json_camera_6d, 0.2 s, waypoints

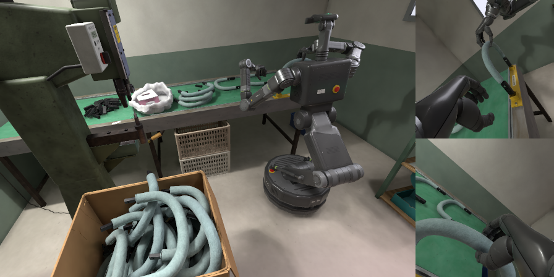R 749 -638 1621, -1 54 84, -23 -82 52, 25, tips 16 25 124, 21 65 125, 4 66 124, -12 67 121, -28 64 109. L 442 -497 1602, 42 59 69, -73 67 -13, 32, tips 15 -24 124, 21 -70 125, 4 -70 125, -13 -71 121, -28 -72 109. Base. Camera 1494, -7 -82 -57
{"right": {"position": [0.749, -0.638, 1.621], "rotation": [-0.973, 0.190, -0.130, -0.230, -0.823, 0.520], "gripper": 0.025, "thumb": [0.016, 0.025, 0.124], "index": [0.021, 0.065, 0.125], "middle": [0.004, 0.066, 0.124], "ring": [-0.012, 0.067, 0.121], "little": [-0.028, 0.064, 0.109]}, "left": {"position": [0.442, -0.497, 1.602], "rotation": [0.542, 0.448, -0.711, -0.729, 0.672, -0.132], "gripper": 0.032, "thumb": [0.015, -0.024, 0.124], "index": [0.021, -0.070, 0.125], "middle": [0.004, -0.070, 0.125], "ring": [-0.013, -0.071, 0.121], "little": [-0.028, -0.072, 0.109]}, "base": [0.000, 0.000, 0.000]}

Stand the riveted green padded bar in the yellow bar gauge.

{"right": {"position": [0.749, -0.635, 1.622], "rotation": [-0.973, 0.191, -0.130, -0.231, -0.822, 0.520], "gripper": 0.011, "thumb": [0.016, 0.035, 0.122], "index": [0.021, 0.059, 0.124], "middle": [0.004, 0.064, 0.123], "ring": [-0.012, 0.066, 0.121], "little": [-0.028, 0.064, 0.109]}, "left": {"position": [0.442, -0.497, 1.602], "rotation": [0.542, 0.448, -0.711, -0.729, 0.671, -0.133], "gripper": 0.032, "thumb": [0.015, -0.024, 0.124], "index": [0.021, -0.070, 0.125], "middle": [0.004, -0.070, 0.125], "ring": [-0.013, -0.070, 0.121], "little": [-0.028, -0.072, 0.109]}, "base": [0.000, 0.000, 0.000]}
